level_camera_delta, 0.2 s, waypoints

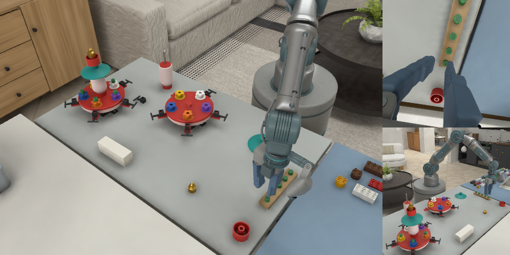R 203 826 638, -1 100 1, 72 1 -70, 26. Base. Camera 1640, -2 67 74, 100 3 0

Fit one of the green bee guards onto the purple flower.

R505509491499500499500 B500500500
